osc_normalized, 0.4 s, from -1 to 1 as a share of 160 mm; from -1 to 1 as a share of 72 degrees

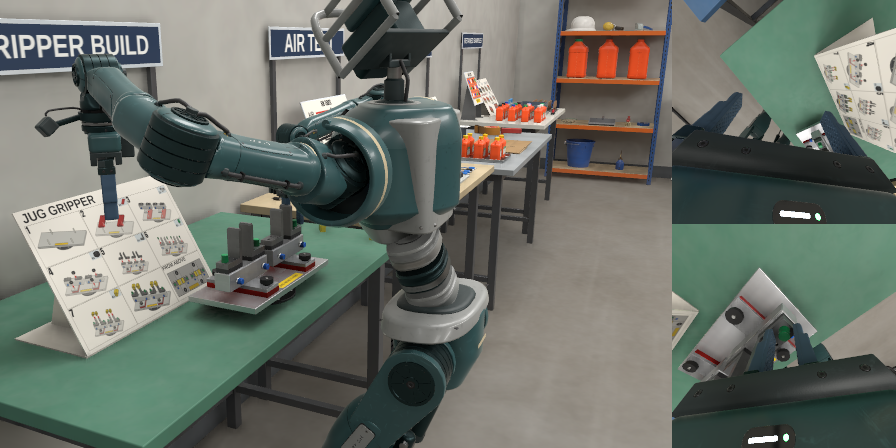R 366 -212 142, 0 0 -100, -50 -87 0, 26. L 381 383 316, 0 0 -100, 71 -71 0, 110. Base. Camera -408 1186 578, 41 -87 -27, -91 -42 0

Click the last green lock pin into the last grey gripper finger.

[0.005, -0.004, 0.159, 0.000, 0.000, -0.004, 0.52, 0.000, 0.000, 0.000, 0.000, 0.000, 0.000, -1.00, 0.000, 0.000, 0.000]
